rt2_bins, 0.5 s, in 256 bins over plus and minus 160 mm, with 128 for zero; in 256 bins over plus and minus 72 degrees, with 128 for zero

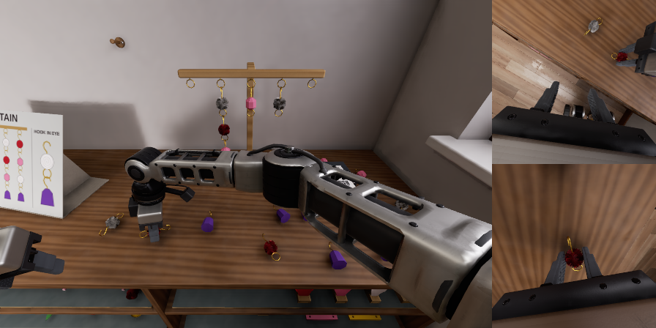R 501 92 807, 0 17 -98, -100 -1 0, 31. L 377 240 931, 34 0 -94, 0 -100 0, 56. Base. Head -19 35. Camera 123 -29 1247, 77 -27 -58, -33 -94 0

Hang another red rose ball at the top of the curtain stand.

0 148 95 195 89 127 159 191 128 128 128 128 128 128 126 128 128 128 128 128
